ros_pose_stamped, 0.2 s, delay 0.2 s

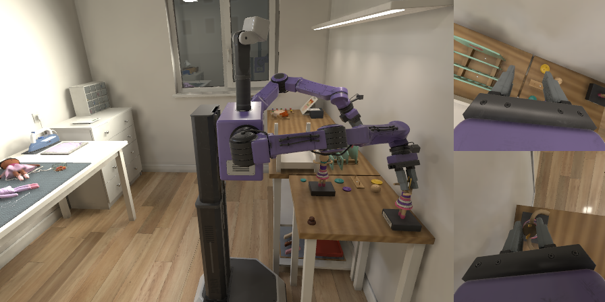R 671 -125 948, 16 -49 -86, -95 -30 0, 30. L 610 302 1045, 56 11 -82, 20 -98 0, 59. Base. Camera 134 -1096 1482, -14 92 -37, 99 13 -5
right_pose: {position: {x: 0.6711, y: -0.1251, z: 0.9480}, orientation: {x: 0.778, y: -0.568, z: 0.215, w: 0.159}}
right_gripper: {position: 0.0297}
left_pose: {position: {x: 0.6105, y: 0.3020, z: 1.0451}, orientation: {x: -0.949, y: -0.095, z: -0.298, w: 0.028}}
left_gripper: {position: 0.0588}
base: {forward: 0.0000, left: 0.0000, turn_left: 0.000}

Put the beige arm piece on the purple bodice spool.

right_pose: {position: {x: 0.6699, y: -0.1252, z: 0.9462}, orientation: {x: 0.779, y: -0.568, z: 0.215, w: 0.158}}
right_gripper: {position: 0.0477}
left_pose: {position: {x: 0.6103, y: 0.3019, z: 1.0453}, orientation: {x: -0.949, y: -0.095, z: -0.299, w: 0.028}}
